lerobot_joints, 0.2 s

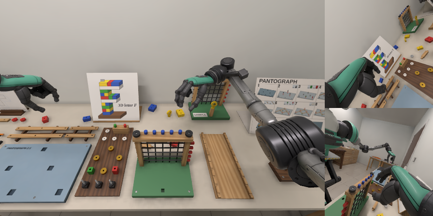R joints 68 13 -27 40 104 -114 -66, 512 -86 1042, -48 41 -78, -12 84 52, 34, tips 15 22 124, 23 72 126, 6 72 125, -10 40 66, -21 39 59. L joints 17 65 9 103 82 -73 -16, 499 399 1061, 13 -6 -99, -89 43 -15, 23, tips 16 -20 124, 15 -73 126, 6 -43 74, -10 -40 66, -21 -39 60. Torso joints 290. Base. Head 0 35. Camera 123 0 1355, 77 0 -64, 0 -100 0
{"right_j1.pos": 68.4, "right_j2.pos": 12.7, "right_j3.pos": -26.8, "right_j4.pos": 39.8, "right_j5.pos": 104.4, "right_j6.pos": -113.5, "right_j7.pos": -66.1, "right_grip.pos": 36, "right_thumb_x.pos": 15.1, "right_thumb_y.pos": 22.2, "right_thumb_z.pos": 123.9, "right_index_x.pos": 23.5, "right_index_y.pos": 71.6, "right_index_z.pos": 125.5, "right_middle_x.pos": 6.0, "right_middle_y.pos": 71.7, "right_middle_z.pos": 125.5, "right_ring_x.pos": -10.0, "right_ring_y.pos": 40.5, "right_ring_z.pos": 66.4, "right_little_x.pos": -21.5, "right_little_y.pos": 39.3, "right_little_z.pos": 59.2, "left_j1.pos": 17.4, "left_j2.pos": 65.4, "left_j3.pos": 9.1, "left_j4.pos": 102.9, "left_j5.pos": 82.1, "left_j6.pos": -72.6, "left_j7.pos": -15.9, "left_grip.pos": 24, "left_thumb_x.pos": 15.6, "left_thumb_y.pos": -20.1, "left_thumb_z.pos": 124.1, "left_index_x.pos": 15.3, "left_index_y.pos": -73.2, "left_index_z.pos": 125.7, "left_middle_x.pos": 6.2, "left_middle_y.pos": -43.2, "left_middle_z.pos": 73.9, "left_ring_x.pos": -10.1, "left_ring_y.pos": -39.7, "left_ring_z.pos": 66.4, "left_little_x.pos": -21.5, "left_little_y.pos": -39.3, "left_little_z.pos": 59.7, "t1.pos": 289.7, "forward.pos": 0.0, "left.pos": 0.0, "turn_left.pos": 0.0, "pan.pos": 0.1, "tilt.pos": 35.3}

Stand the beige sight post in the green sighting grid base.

{"right_j1.pos": 69.1, "right_j2.pos": 12.0, "right_j3.pos": -27.2, "right_j4.pos": 38.5, "right_j5.pos": 104.0, "right_j6.pos": -113.2, "right_j7.pos": -66.5, "right_grip.pos": 36, "right_thumb_x.pos": 15.2, "right_thumb_y.pos": 22.0, "right_thumb_z.pos": 123.9, "right_index_x.pos": 23.5, "right_index_y.pos": 71.3, "right_index_z.pos": 125.6, "right_middle_x.pos": 5.9, "right_middle_y.pos": 71.1, "right_middle_z.pos": 124.8, "right_ring_x.pos": -10.0, "right_ring_y.pos": 40.5, "right_ring_z.pos": 66.6, "right_little_x.pos": -21.3, "right_little_y.pos": 39.3, "right_little_z.pos": 59.1, "left_j1.pos": 17.8, "left_j2.pos": 65.2, "left_j3.pos": 8.8, "left_j4.pos": 101.7, "left_j5.pos": 82.4, "left_j6.pos": -72.5, "left_j7.pos": -16.8, "left_grip.pos": 24, "left_thumb_x.pos": 15.7, "left_thumb_y.pos": -19.7, "left_thumb_z.pos": 124.2, "left_index_x.pos": 15.3, "left_index_y.pos": -72.9, "left_index_z.pos": 125.7, "left_middle_x.pos": 6.2, "left_middle_y.pos": -43.5, "left_middle_z.pos": 73.8, "left_ring_x.pos": -10.1, "left_ring_y.pos": -39.7, "left_ring_z.pos": 66.4, "left_little_x.pos": -21.3, "left_little_y.pos": -39.3, "left_little_z.pos": 59.8, "t1.pos": 289.7, "forward.pos": 2.9, "left.pos": 7.8, "turn_left.pos": 0.0, "pan.pos": 0.1, "tilt.pos": 35.3}
